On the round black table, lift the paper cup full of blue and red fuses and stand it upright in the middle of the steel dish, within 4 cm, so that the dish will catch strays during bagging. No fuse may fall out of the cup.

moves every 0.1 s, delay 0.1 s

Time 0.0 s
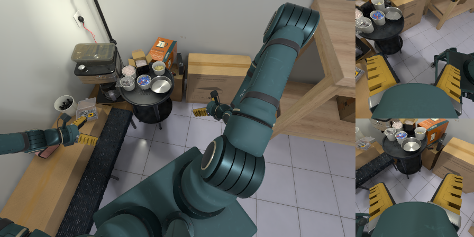C562 R530673362450556566575491565087e568564348 L406662322564560548561497421087e379559258

hold
R500502500 L500502500
R500506500e500506500 L500506500e500506500
R500510500e500509500 L500510500e500510500
R500508500e500507499 L500508500e501508500
Le500502499
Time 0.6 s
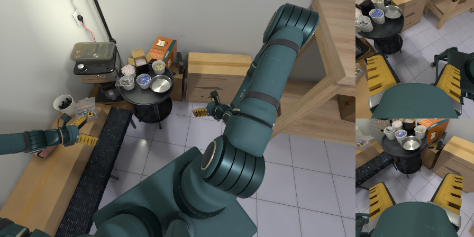C562 R530673361450556566575491565087e568564348 L406663322564560548562497421087e379559258

hold
hold
hold
hold
hold
R492501506501498498500
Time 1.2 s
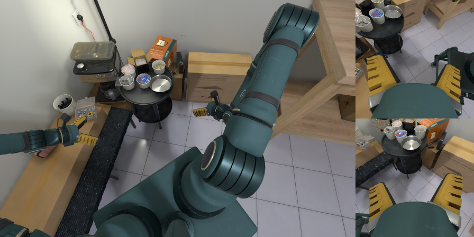C562 R530673362450556566575491565087e568565348 L406662322564560548562497421087e379559258

R483502512502495496500
R473504518503493494500
R467505524504491492500
R461506528504489491500
R457507530503487490495
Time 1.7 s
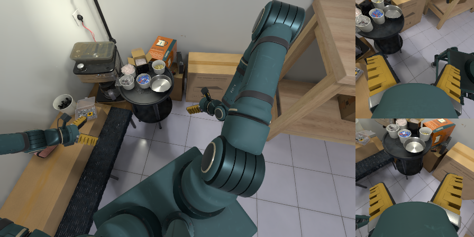C562 R520675369448557564568482571087e559565352 L406662322564560548562497421087e379559258

R456508531503487489500
R457508531503488489484
R457508530502488489500
R457508530502488488478
R458509530501488487500e462503503
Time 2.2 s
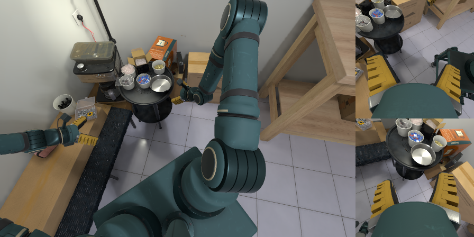C562 R500679383446563555547468582074e538564357 L406662322564560548562497421087e379559258

R458510531501488486488e462505502
R458510531501489485500
R458511530501489485488
R459512529500490485500
R462513529500491484487
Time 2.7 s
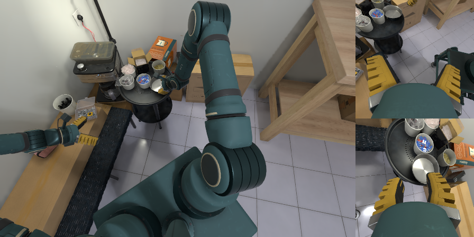C562 R475685401452576544516458589041e517568358 L406663322564560548562497421087e379559258

R463513529501491484500
R463515528501491483487
R465519528501492483500
R468520526502492484493
R474521523502493485500
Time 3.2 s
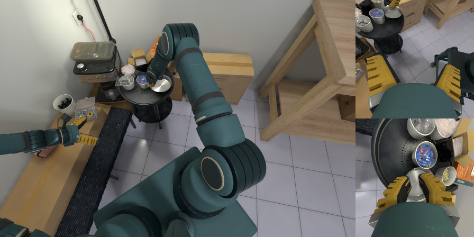C562 R455693416470587538488457589019e499583356 L406662322564560548562497421087e379559258

R480521519502494487500
R489519512502496491500
R495515508501497494500
R498510505501498496500
R499505503
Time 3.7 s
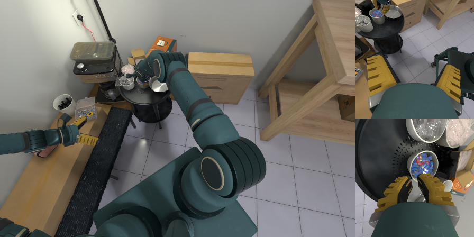C562 R445702425484591538470459586014e492604354 L406662322564560548562497421087e379559258

R499502500
hold
hold
R500500501
hold
hold
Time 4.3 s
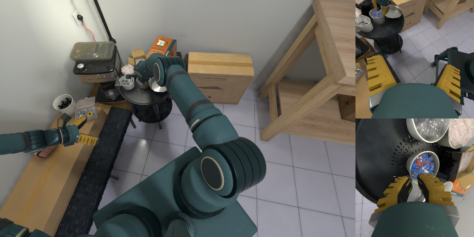C562 R445704425486591539469459586014e491607353 L406663322564560548562497421087e379559258

R500504500
R500508501
R499513502501500500500
R499516503
R499516503
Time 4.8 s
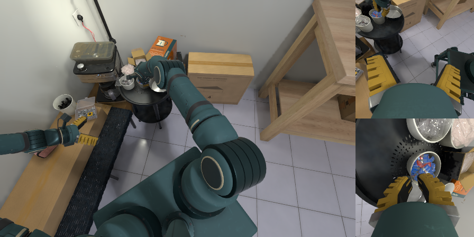C562 R445707426485591539469458586014e491611352 L406663322564560548562497421087e379559258

R500512503
R499509502
R499508501
R500506501
R501504501
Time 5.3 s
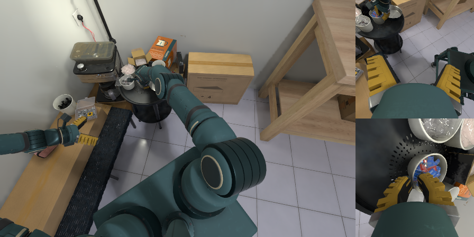C562 R445713427485591539469458585014e491623349 L406662322564560548562497421087e379559258

hold
hold
hold
hold
hold
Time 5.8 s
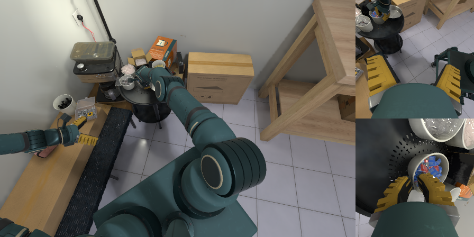C562 R445714427485591540469458585014e491625348 L406662322564560548562497421087e379559258

R499500500500500500486
hold
hold
hold
hold
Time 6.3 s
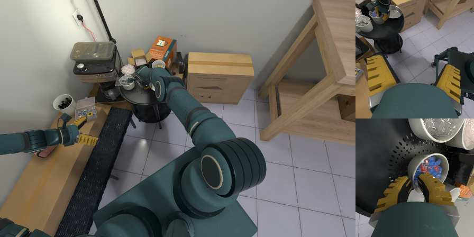C562 R445714427485591540469458585014e491625348 L406663322564560548562497421087e379559258

hold
hold
hold
R500500500
R501498500
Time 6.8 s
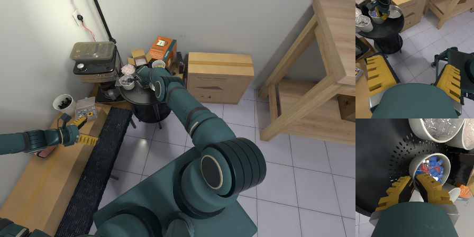C562 R445714427485591539469458585002e491625348 L406662322564560548562497421087e379559258

R500494500
R500489501
R500487500
R500487500
R500491500
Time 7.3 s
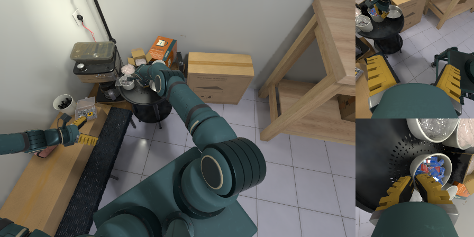C562 R445710427485591540469458585002e491618350 L406663322564560548562497421087e379559258

hold
hold
hold
R500495500
R500489500
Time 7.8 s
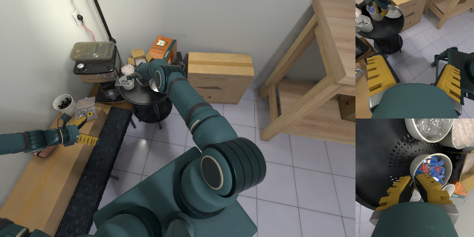C562 R445708427485591539469458585001e492615351 L406663322564560548562497421087e379559258

R501482500
R504478499499501499500
R515479497497502499500
R527484494496503499500
R536492492496503499500
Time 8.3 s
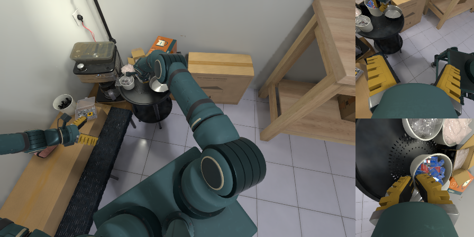C562 R447699427487591538470460586001e493603354 L407663322564560548561497421087e379559258

R538498491496503499500
R538503491496503499500
R534506491496502499500
R527511493497502499500
R520515495498502500500
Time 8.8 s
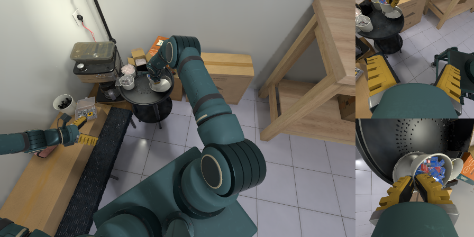C562 R466699422490594532474466590001e504591358 L406663322564560548561497421087e379559258

R512517497499501500500
R507516499
R502514499e496512499 Le500501500
R500510500
R499507500
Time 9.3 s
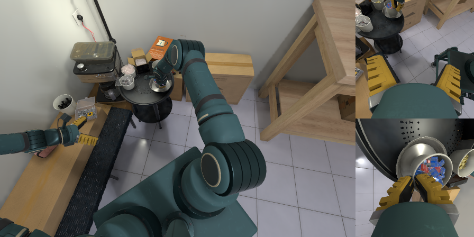C562 R472706421491595530475468592001e507596359 L406662322564560548562497421087e379559258

R500505501
R500504500
R500503500
R500501500
hold
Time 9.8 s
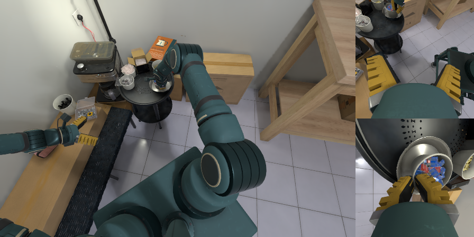C562 R472709421491595530475468591001e506599359 L406662322564560548562497421087e379559258

hold
hold
R500500500
R500502500500500500510
R500502500500500500506
hold
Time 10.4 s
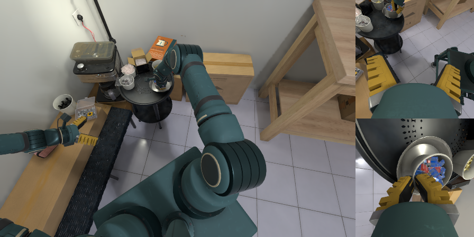C562 R472710421491595530475468592002e506599359 L406662322564560548562497421087e379559258

hold
hold
hold
hold
R500496499
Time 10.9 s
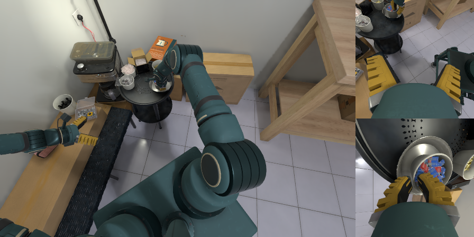C562 R472710421491595530475468591014e506600359 L406662322564560548562497421087e379559258

R501491498
R501484498
R501480495500500500523
R502473493
R503467490500500500540
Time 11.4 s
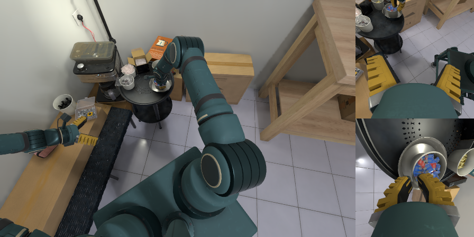C562 R473703419491595531475468591014e506592359 L406662322564560548562497421087e379559258

R504463485500500500540
R506461480499500500540e497451490
R506466479499500500540e496458489
R505474482500500500532
R505483485
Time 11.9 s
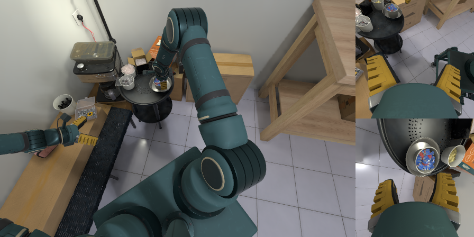C562 R476684410490595531475468591081e505569355 L406662322564560548561497421087e379559258

R504489489
R502495494
R500498498
hold
hold
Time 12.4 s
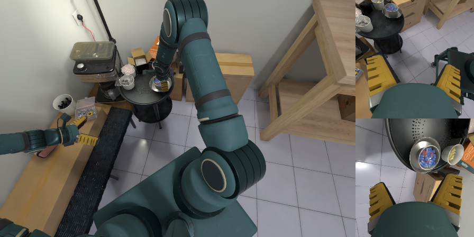C562 R477680406490595531475468591087e503562352 L406662322564560548562497421087e379559258

hold
hold
hold
hold
hold
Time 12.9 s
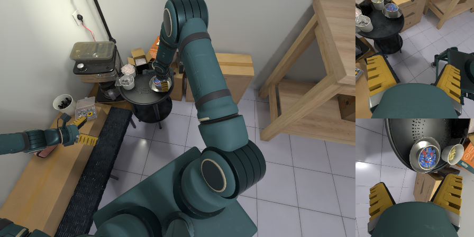C562 R477680406490595531475468591087e503562352 L406662322564560548562497421087e379559258

hold
hold
hold
hold
hold
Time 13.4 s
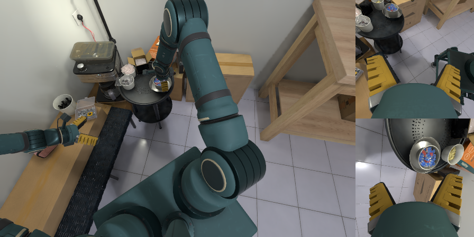C562 R477680406490595531475468591087e503562352 L406662322564560548562497421087e379559258

done
